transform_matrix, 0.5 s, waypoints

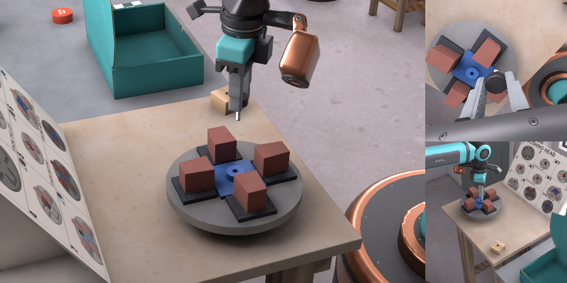R 589 -160 166, 0 -1 -100, -83 -55 1, 28. Camera 1159 538 725, -48 -65 -58, -81 59 1
matrix: 0.554 -0.833 0.000 0.589 -0.833 -0.553 -0.012 -0.160 0.010 0.006 -1.000 0.166; gripper: 0.028

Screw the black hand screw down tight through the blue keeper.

matrix: 0.839 -0.544 0.004 0.628 -0.544 -0.839 -0.012 -0.115 0.010 0.008 -1.000 0.138; gripper: 0.018
